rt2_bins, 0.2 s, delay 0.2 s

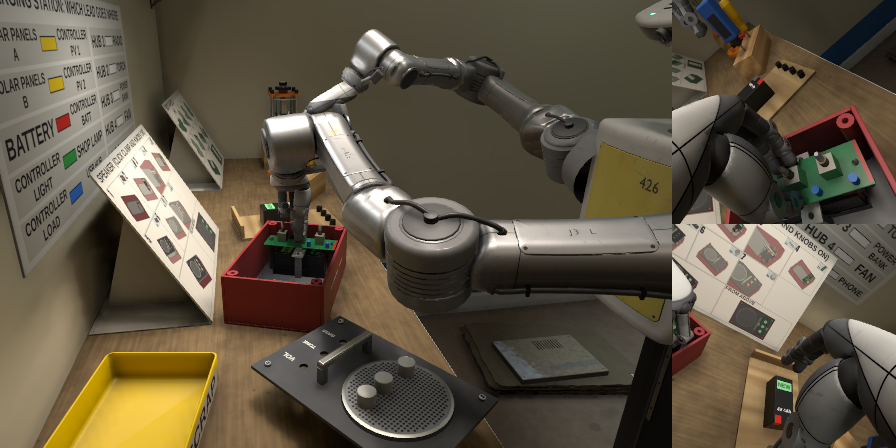R 566 -424 1040, -1 0 -100, 100 -5 -1, 101, tips 9 -8 134, 25 110 136, 7 110 136, -11 43 71. L 625 -235 912, 0 0 -100, -1 100 0, 25, tips 15 -30 134, 25 -71 136, 7 -71 135, -11 -44 71. Base. Camera 615 645 1271, -7 -93 -36, -100 6 2

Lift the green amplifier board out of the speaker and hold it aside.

0 128 128 128 128 128 128 18 128 131 128 128 127 128 128 127 128 128 128 128 128 128 128 128 128 128 207 128 124 127 128 130 128 128 130 128 128 128 128 128 128 128
